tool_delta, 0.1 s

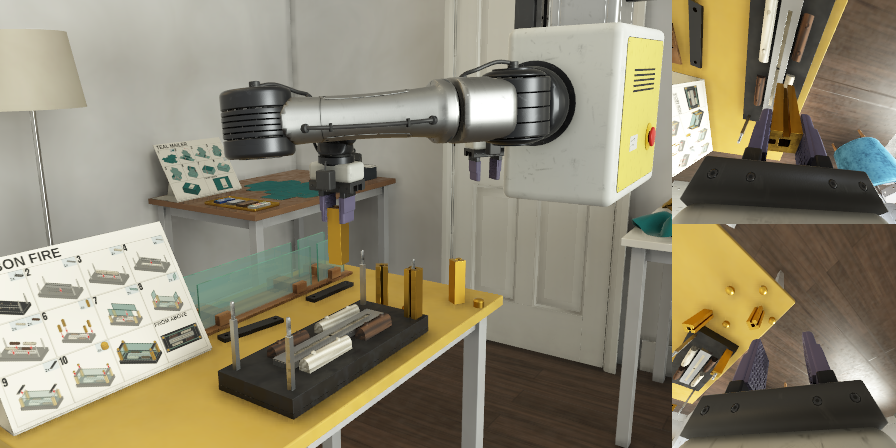R 375 259 1606, 0 100 0, 96 0 28, 44. L -3 265 1199, 0 100 1, 83 0 -55, 30. Base. Camera 1369, -1 23 97, 100 3 0

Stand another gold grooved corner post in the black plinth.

R500500500 L439510503500500502470 B500500500
